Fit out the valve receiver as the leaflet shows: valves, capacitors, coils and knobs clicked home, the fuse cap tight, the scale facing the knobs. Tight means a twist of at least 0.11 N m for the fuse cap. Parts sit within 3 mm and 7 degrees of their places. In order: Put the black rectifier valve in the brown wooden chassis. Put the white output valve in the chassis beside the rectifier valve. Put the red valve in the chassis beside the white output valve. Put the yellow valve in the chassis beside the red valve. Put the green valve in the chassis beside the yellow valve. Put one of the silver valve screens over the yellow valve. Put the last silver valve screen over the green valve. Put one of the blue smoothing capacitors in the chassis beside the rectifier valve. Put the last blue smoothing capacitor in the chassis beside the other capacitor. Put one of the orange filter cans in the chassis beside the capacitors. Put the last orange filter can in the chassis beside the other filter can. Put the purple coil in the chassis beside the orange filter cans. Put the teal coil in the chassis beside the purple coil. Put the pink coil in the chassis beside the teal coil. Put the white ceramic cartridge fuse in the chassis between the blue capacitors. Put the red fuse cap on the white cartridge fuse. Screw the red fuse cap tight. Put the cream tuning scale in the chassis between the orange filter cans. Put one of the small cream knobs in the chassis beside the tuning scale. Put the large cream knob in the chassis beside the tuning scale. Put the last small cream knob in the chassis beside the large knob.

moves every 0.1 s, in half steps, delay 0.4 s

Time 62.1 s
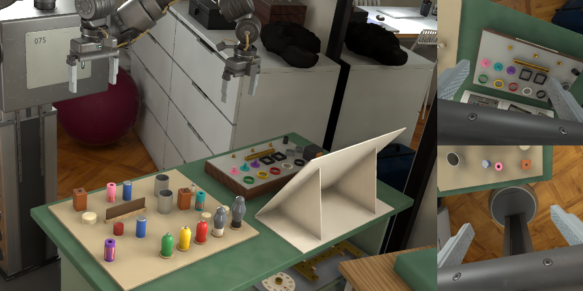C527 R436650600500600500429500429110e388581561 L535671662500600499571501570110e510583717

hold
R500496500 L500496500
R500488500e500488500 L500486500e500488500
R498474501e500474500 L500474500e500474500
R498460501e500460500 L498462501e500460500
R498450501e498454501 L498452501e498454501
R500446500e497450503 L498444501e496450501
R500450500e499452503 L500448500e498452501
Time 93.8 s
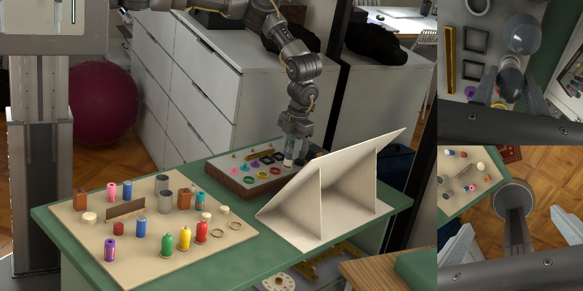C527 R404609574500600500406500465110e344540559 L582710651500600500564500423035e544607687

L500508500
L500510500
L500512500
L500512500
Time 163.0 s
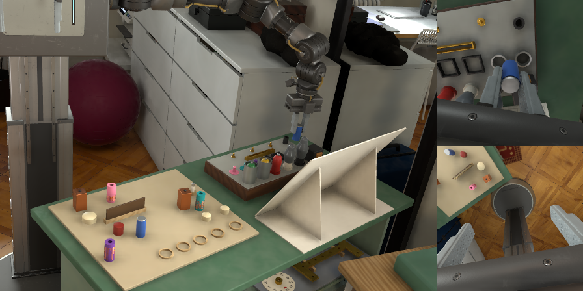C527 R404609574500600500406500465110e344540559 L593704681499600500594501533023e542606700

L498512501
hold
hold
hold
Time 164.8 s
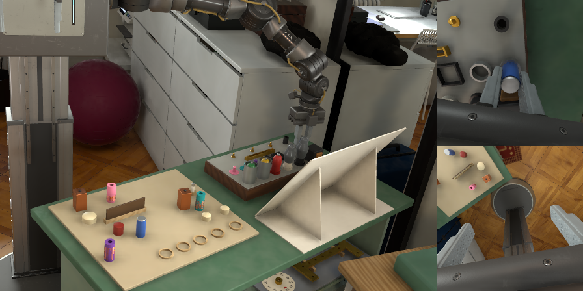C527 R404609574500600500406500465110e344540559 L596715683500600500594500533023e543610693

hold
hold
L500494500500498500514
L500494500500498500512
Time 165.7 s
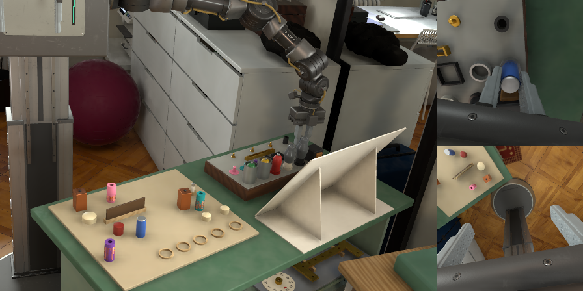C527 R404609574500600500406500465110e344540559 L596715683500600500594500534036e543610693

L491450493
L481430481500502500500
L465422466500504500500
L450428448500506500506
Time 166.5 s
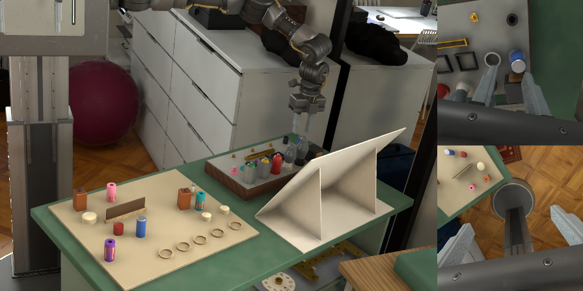C527 R404609574500600500406500465110e344540559 L591699678501600500595500533035e540604705

L420500412500512500500
L418500412499514503500
L418500412499512503500
L420500414501512502500
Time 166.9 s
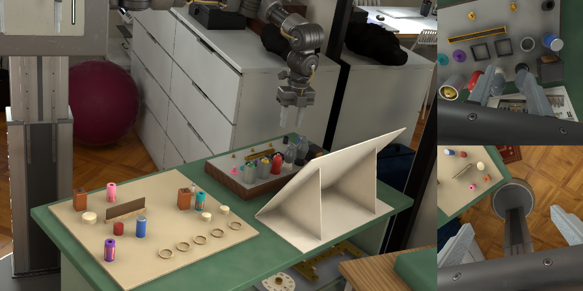C527 R404609574500600500406500465110e344540559 L577692662501600500597499526041e540604706

L420500414500512500500
L420500414500512500500e516498431
L421502416499512503500e514496425
L420502414499512503500e510496416
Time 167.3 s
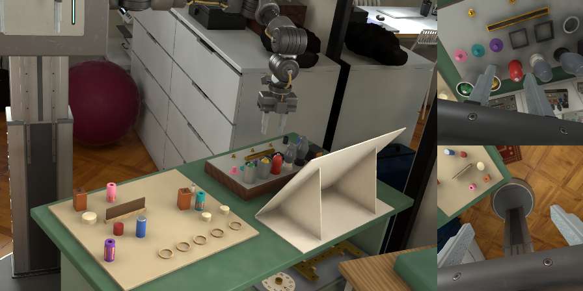C527 R404609574500600500406500465110e344540559 L560693645501600500599499517041e543604697

L420502414500512500500e507500406
L420502414500512500500e502502404
L420502414500514500500e496504399
L420504414498514501500e492494395
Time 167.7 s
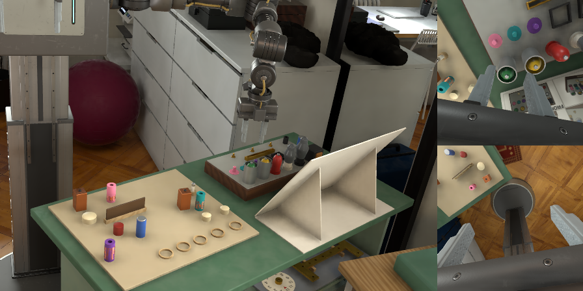C527 R404609574500600500406500465110e344540559 L544693628500600500600500509041e545603682

L420506414498512501500e486486388
L423504415500512500500
L421504416501512502500
L422508417501512502500
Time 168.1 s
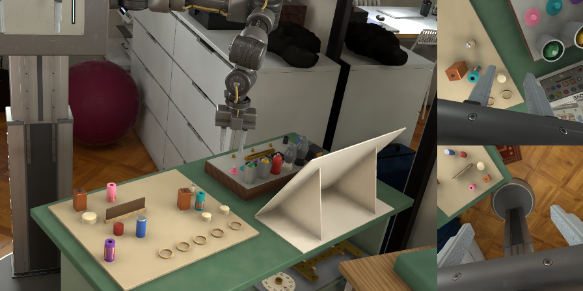C527 R404609574500600500406500465110e344540559 L528693610501600500600499499041e544603661

L421512416500512500500
L420512414498512501500
L420514414498512501500e443508399
L421516416500512500500
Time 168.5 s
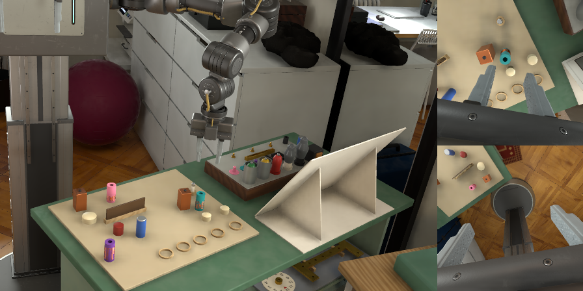C527 R404609574500600500406500465110e344540559 L512695593500600500600500491041e538603639

L424520417499512498500
L424528419500512500500
L431534427498510501500
L441542436498508501500
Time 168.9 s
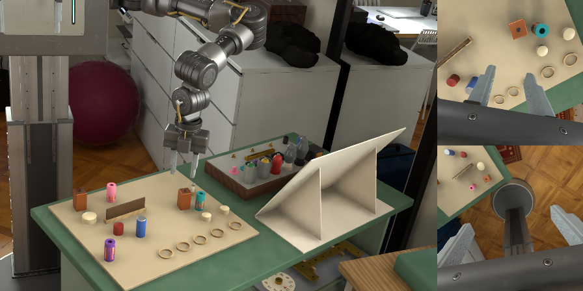C527 R404609574500600500406500465110e344540559 L495697576500600500598500483041e527605618

L459550457
L479550476
L493540492
L500528500e492512494
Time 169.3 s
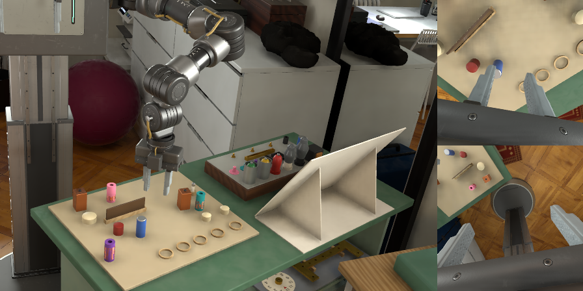C527 R404609574500600500406500465110e344540559 L480704560500600501597500475041e512611603

L501514502
hold
hold
L499510498
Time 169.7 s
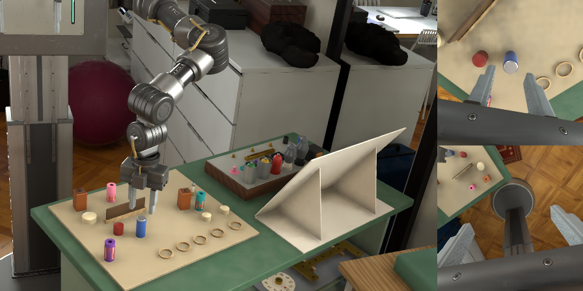C527 R404609574500600500406500465110e344540559 L476713556500600500597500474041e507616600

L501524497
L502540499
L500546500
L500540500
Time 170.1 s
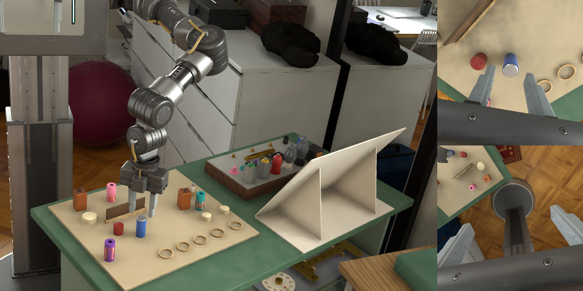C527 R404609574500600500406500465110e344540559 L476714556500600500597500474041e507616600

L497526499
L500512500
hold
hold
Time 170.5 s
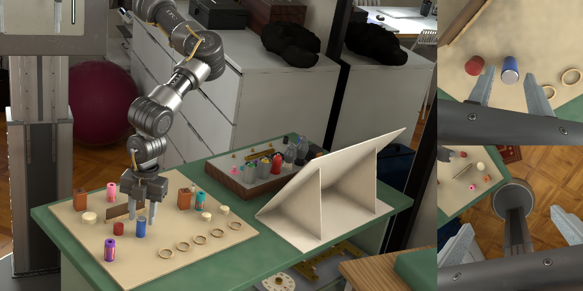C527 R404609574500600500406500465110e344540559 L476722555500600500597500474041e505622599

L500500500500500500460
hold
hold
hold
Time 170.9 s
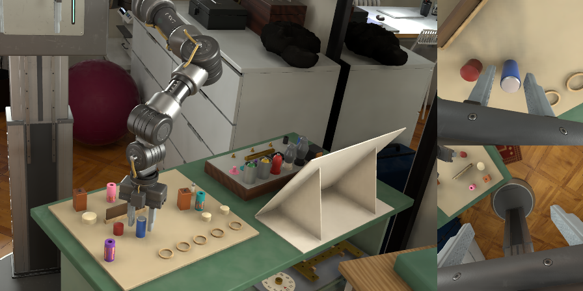C527 R404609574500600500406500465110e344540559 L476724555500600500597500474041e504623599

hold
hold
L500498500
L500494500
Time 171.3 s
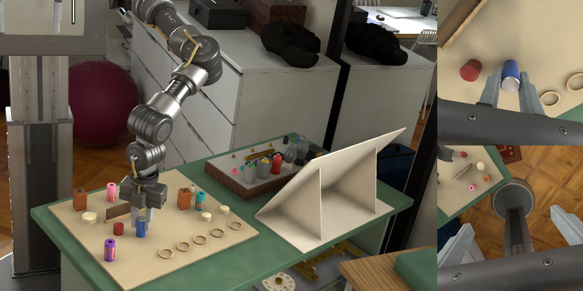C527 R404609574500600500406500465110e344540559 L476724555500600500597500474023e504623599

L500486500
L498474501
L500462500
L500458500
L500460500
L498470501
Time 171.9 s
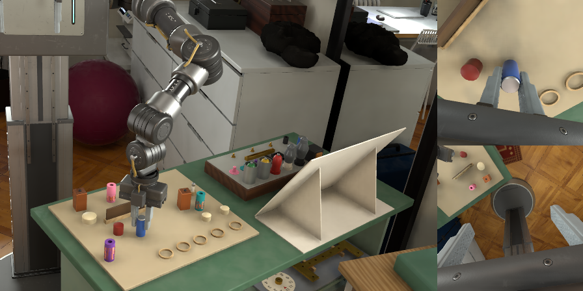C527 R404609574500600500406500465110e344540559 L476723555500600500597500474023e505622600

L500480500
L501492502
hold
hold
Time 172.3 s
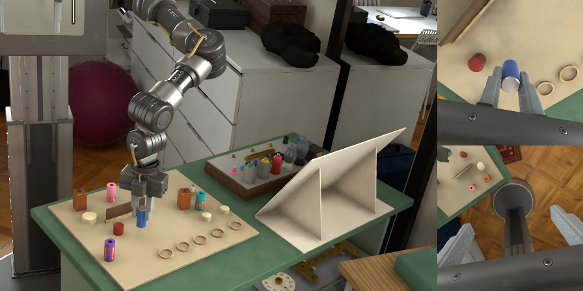C527 R404609574500600500406500465110e344540559 L476715555500600500597500474023e507617600

L501488502
L505474507e510476503
L521456524
L539448545
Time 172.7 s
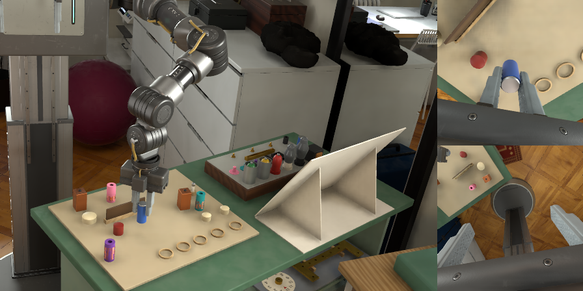C527 R404609574500600500406500465110e344540559 L476713555500600500597500474023e507616600

L560450566500502500500
L571458581
L577468585
L580474588503502501500
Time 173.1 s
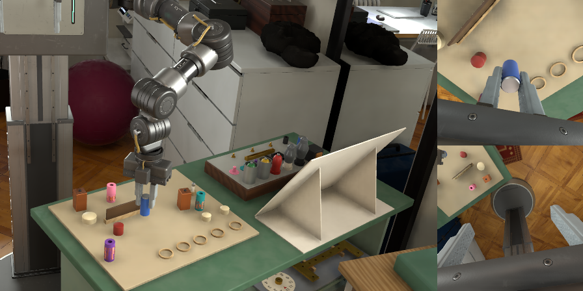C527 R404609574500600500406500465110e344540559 L480706560500600500597500474023e513610604

L578480587e563478594
L578484587500502500500e558480596
L578486589500502500500e552484605
L579488591
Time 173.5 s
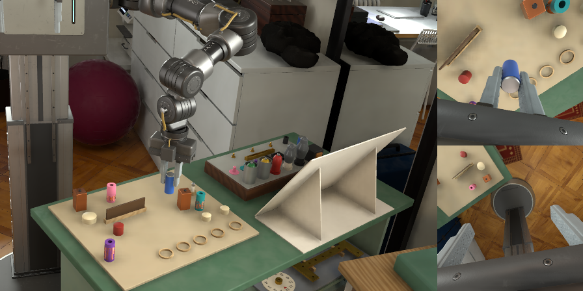C527 R404609574500600500406500465110e344540559 L496698576500600500596500473023e529605621

L579492591502502499500
L580492588
L580492588500502500500
L578494587500502500500
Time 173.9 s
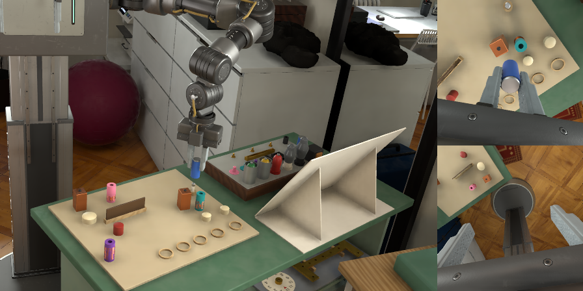C527 R404609574500600500406500465110e344540559 L512695594500600500596500471023e540602642

L578496589
L578496589502502499500
L580496588
L580498588500502500500
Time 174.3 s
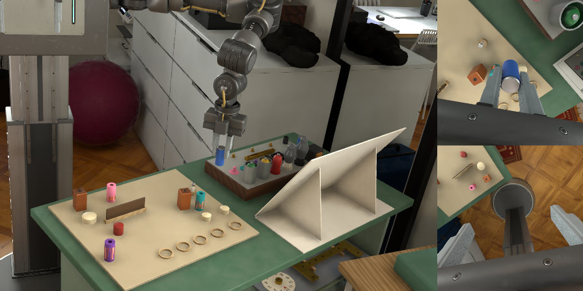C527 R404609574500600500406500465110e344540559 L528694612500600500595500470023e545602666

L578500589
L578500589500502500500
L578500589
L580502588
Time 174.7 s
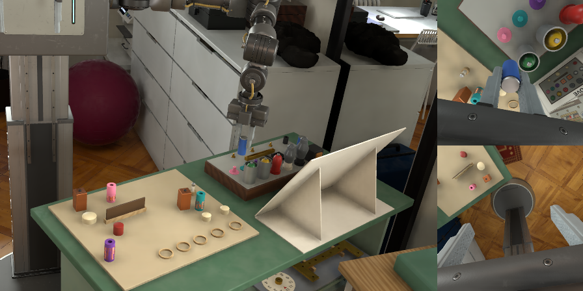C527 R404609574500600500406500465110e344540559 L545694630500600500595500469023e545603686

L578506589501502497500
L578510587
L578514587499502498500
L577520585500502500500
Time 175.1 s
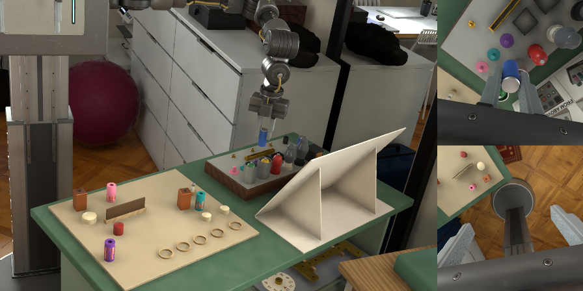C527 R404609574500600500406500465110e344540559 L562694648499600500595501468023e542603701

L570532577
L559542564
L538550542
L520554520
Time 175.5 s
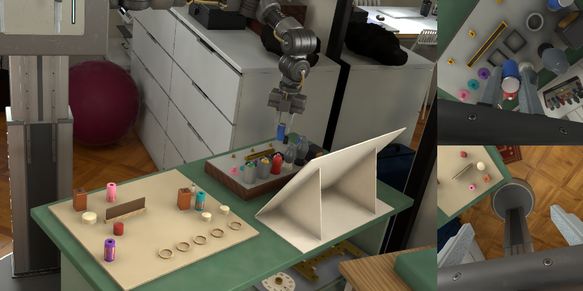C527 R404609574500600500406500465110e344540559 L578697665499600500594500466023e540603706

L506544506
L501528502
L498512501
L498504501
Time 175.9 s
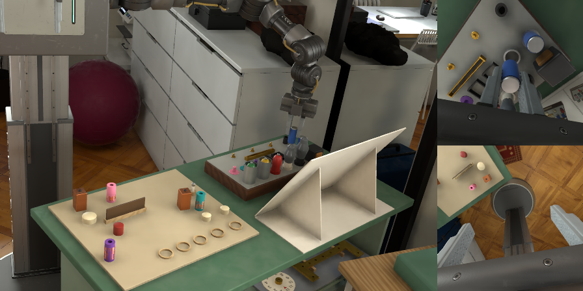C527 R404609574500600500406500465110e344540559 L587707675499600500594501466023e541605702

hold
hold
hold
hold
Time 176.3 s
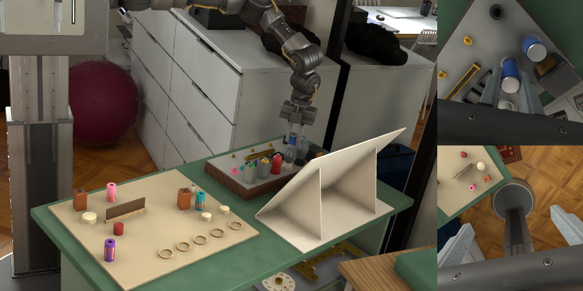C527 R404609574500600500406500465110e344540559 L587711675500600500594500466023e542606700

hold
L499498498
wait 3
L500502500
L500504500
L498508501
L498510501
L499512498
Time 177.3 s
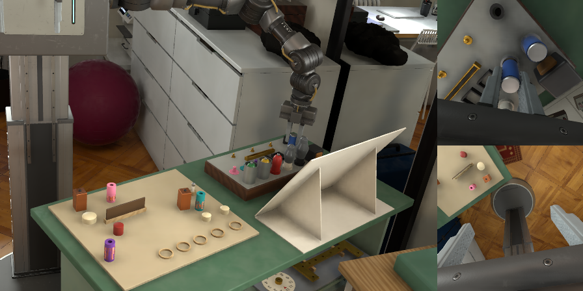C527 R404609574500600500406500465110e344540559 L587711675500600500594500466023e542606700

L499514498
L500516500
L501514502
L500508500499500498500
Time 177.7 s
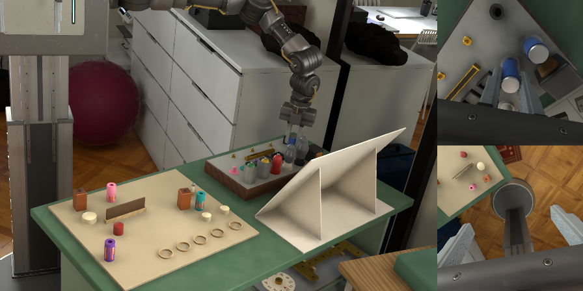C527 R404609574500600500406500465110e344540559 L587713675500600500594500466023e542607699

L500502500
L500498500
L500494500
hold
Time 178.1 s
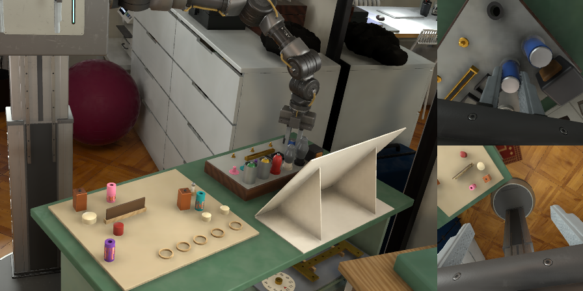C527 R404609574500600500406500465110e344540559 L587715675500600500594500466023e542608698

hold
hold
L500494500500500500514
L500494500500500500512
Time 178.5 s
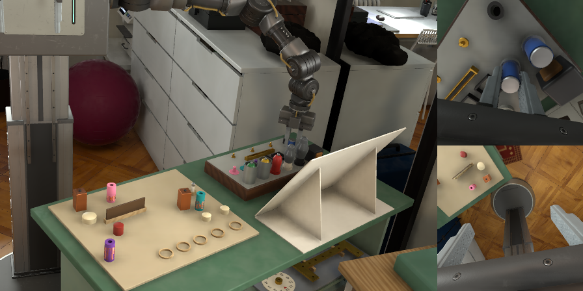C527 R404609574500600500406500465110e344540559 L587715675500600500594500466023e542607698

hold
hold
hold
hold
